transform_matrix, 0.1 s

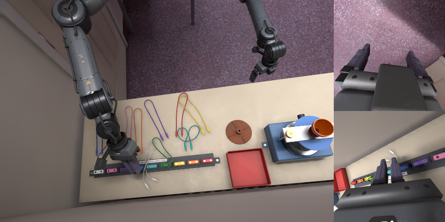R 638 -613 883, 63 -3 -78, -47 -81 -35, 14. L 445 130 629, 0 0 -100, 0 -100 0, 94. Base. Camera 791 -454 1638, -37 5 -93, 43 89 -12
right matrix: 0.621 -0.470 0.628 0.638 -0.585 -0.811 -0.028 -0.613 0.522 -0.349 -0.778 0.883; gripper: 0.014
left matrix: 1.000 0.000 0.000 0.445 0.000 -1.000 0.000 0.130 0.000 0.000 -1.000 0.629; gripper: 0.094
base: 0.000 0.000 0.000

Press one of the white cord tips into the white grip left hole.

right matrix: 0.739 -0.106 0.666 0.641 -0.183 -0.982 0.047 -0.622 0.649 -0.157 -0.745 0.876
